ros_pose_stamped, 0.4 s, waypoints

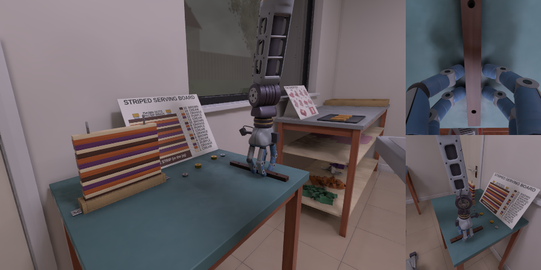R 528 -318 855, 0 0 -100, -29 -96 0, 23, tips 19 -19 146, 18 20 146, -18 20 146, -18 -19 146. Base. Camera 385 331 1132, 48 -85 -23, -87 -49 -4
pose: {position: {x: 0.5282, y: -0.3175, z: 0.8547}, orientation: {x: -0.989, y: 0.147, z: 0.000, w: 0.001}}
gripper: {position: 0.0235}
thumb: {thumb_x: 0.0186, thumb_y: -0.0192, thumb_z: 0.1463}
index: {index_x: 0.0184, index_y: 0.0202, index_z: 0.1465}
middle: {middle_x: -0.0184, middle_y: 0.0199, middle_z: 0.1464}
ring: {ring_x: -0.0184, ring_y: -0.0192, ring_z: 0.1465}
base: {forward: 0.0000, left: 0.0000, turn_left: 0.000}

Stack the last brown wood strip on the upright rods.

pose: {position: {x: 0.5281, y: -0.3175, z: 0.8537}, orientation: {x: -0.989, y: 0.147, z: 0.000, w: 0.002}}
gripper: {position: 0.0018}
thumb: {thumb_x: 0.0186, thumb_y: -0.0017, thumb_z: 0.1395}
index: {index_x: 0.0184, index_y: -0.0055, index_z: 0.1357}
middle: {middle_x: -0.0184, middle_y: -0.0057, middle_z: 0.1357}
ring: {ring_x: -0.0184, ring_y: 0.0072, ring_z: 0.1358}
base: {forward: -0.0001, left: -0.0001, turn_left: 0.000}
